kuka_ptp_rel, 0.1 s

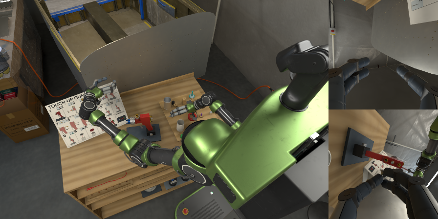R joints -10 -1 108 26 -75 -75, 532 25 1047, 30 93 -24, -30 32 90, 0, tips 0 -9 145, 12 9 147, -12 3 144. L joints 23 38 70 67 -53 -154, 792 284 1249, 42 -90 -11, 91 42 -4, 51, tips 0 34 145, 12 -33 146, -12 -34 146. Torso joints 736. Base. Camera -84 457 2066, 52 -32 -79, -53 -85 -1

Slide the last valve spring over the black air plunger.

R: PTP_REL {A1 -2.02, A2 0.47, A3 -2.74, A4 1.35, A5 4.16, A6 2.08}
L: GRIP(50.5)
